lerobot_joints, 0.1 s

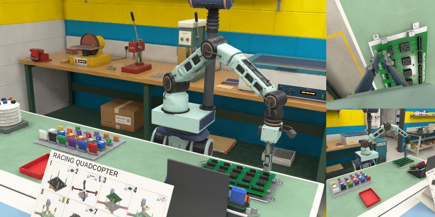R joints -59 48 12 75 -10 58 -18, 271 550 63, 0 0 -100, 100 1 0, 13. Torso joints 372. Base. Camera 1628 828 744, -83 -47 -32, -50 87 2
{"j1.pos": -59.3, "j2.pos": 47.6, "j3.pos": 11.6, "j4.pos": 75.4, "j5.pos": -10.0, "j6.pos": 57.9, "j7.pos": -18.3, "grip.pos": 9, "t1.pos": 371.5, "forward.pos": 0.0, "left.pos": 0.0, "turn_left.pos": 0.0}

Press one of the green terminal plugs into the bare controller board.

{"j1.pos": -59.4, "j2.pos": 48.6, "j3.pos": 11.4, "j4.pos": 75.5, "j5.pos": -10.2, "j6.pos": 57.0, "j7.pos": -18.1, "grip.pos": 0, "t1.pos": 371.3, "forward.pos": -0.1, "left.pos": 0.0, "turn_left.pos": 0.0}
